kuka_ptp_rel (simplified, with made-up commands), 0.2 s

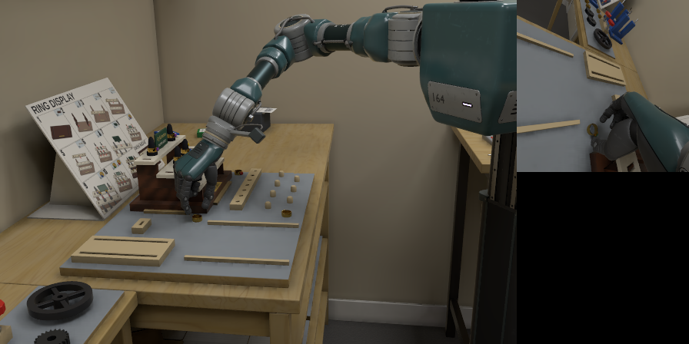R joints 89 74 -113 113 -131 39 -143, 510 -288 51, 5 -13 -99, 94 35 0, 16, tips 15 25 125, 15 69 125, 7 43 74, -10 40 65, -21 39 59. Torso joints 741. Base. Camera 782 802 478, -34 -89 -30, -93 37 -4

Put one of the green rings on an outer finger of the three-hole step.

PTP_REL {A1 -2.01, A2 -1.03, A3 -0.09, A4 -1.24, A5 -2.44, A6 -1.40, A7 1.96}
SET_thumb({thumb_x 0.0, thumb_y -4.4, thumb_z 1.0})
SET_index({index_x 0.1, index_y 2.0, index_z 0.8})
SET_middle({middle_x -1.0, middle_y 0.0, middle_z 2.0})
SET_ring({ring_x 0.0, ring_y 0.0, ring_z 2.5})
SET_little({little_x 0.0, little_y -1.0, little_z 2.0})
